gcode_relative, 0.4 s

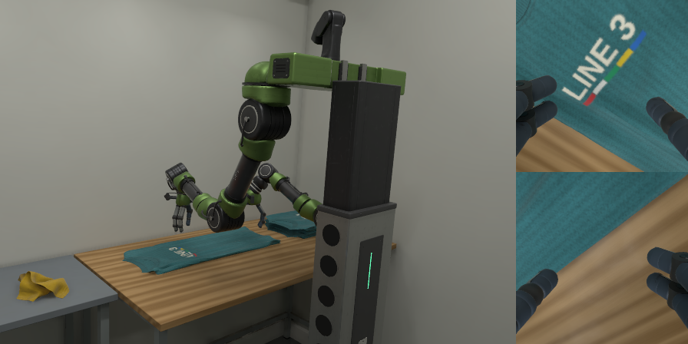R 501 -122 929, 0 0 -100, -55 -84 0, 74, tips 0 -46 146, 12 45 147, -12 45 147. L 628 134 931, 0 1 -100, 54 -84 -1, 74, tips 0 46 145, 12 -45 147, -12 -45 147. Base. Camera -837 1094 1449, 72 -67 -16, -67 -74 5

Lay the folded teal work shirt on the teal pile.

T1 G91 G1 X5.0 Y38.2 Z-1.7 A-0.2 B0.1 C9.9 S73.8
T2 G91 G1 X26.1 Y-31.0 Z-1.9 A0.2 B-0.7 C-9.8 S74.4
